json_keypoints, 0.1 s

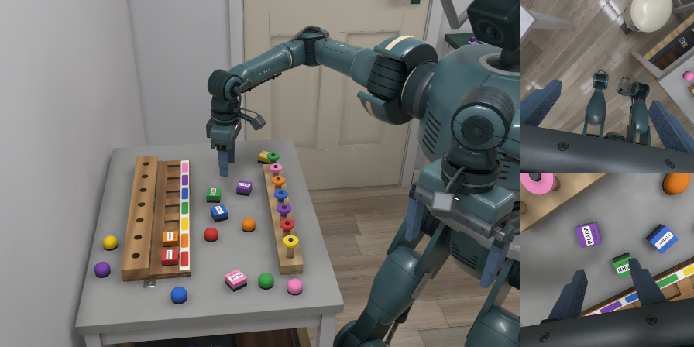R 288 -501 90, 2 2 -100, 78 62 2, 53. L 389 150 308, 0 0 -100, 0 -100 0, 110. Base. Camera 953 425 819, -53 -64 -55, -77 64 0
{"right": {"points": [286.0, -502.7, 210.0, 259.3, -523.5, 89.2, 316.4, -478.0, 90.8]}, "left": {"points": [388.6, 150.5, 428.2, 388.6, 85.3, 308.3, 388.5, 215.3, 308.1]}, "base": [0.0, 0.0, 0.000]}

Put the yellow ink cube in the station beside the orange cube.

{"right": {"points": [226.9, -524.1, 206.9, 197.2, -542.4, 86.4, 258.1, -502.1, 87.4]}, "left": {"points": [388.5, 150.5, 427.8, 388.6, 85.4, 307.8, 388.5, 215.4, 307.8]}, "base": [-0.2, 0.1, 0.000]}
